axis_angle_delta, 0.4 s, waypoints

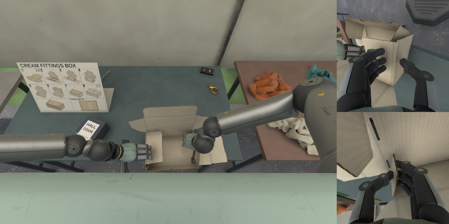R 381 -119 849, 36 5 -93, 8 99 8, 0, tips 0 -6 141, 23 12 148, 0 9 146, -23 6 144. L 298 113 896, 14 -59 -80, -2 80 -60, 30, tips 0 25 145, 23 -27 147, 0 -23 146, -23 -23 146. Base. Head 0 60. Camera 118 2 1613, 50 0 -87, 0 -100 0

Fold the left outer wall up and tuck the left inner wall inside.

right position: 0.1 -0.2 -0.6; rotation: -0.20 0.98 0.10 0.8; gripper: 0.0; thumb: 0.0 1.3 -0.6; index: 0.0 -1.4 -0.7; middle: 0.0 -1.2 -0.5; ring: 0.0 -0.7 -0.3
left position: 0.1 -0.9 -1.6; rotation: 1.00 0.08 -0.01 25.5; gripper: 3.1; thumb: 0.0 0.0 0.0; index: 0.0 0.8 0.0; middle: 0.0 0.0 0.0; ring: 0.0 0.0 0.0
base: 0.0 0.1 0.0
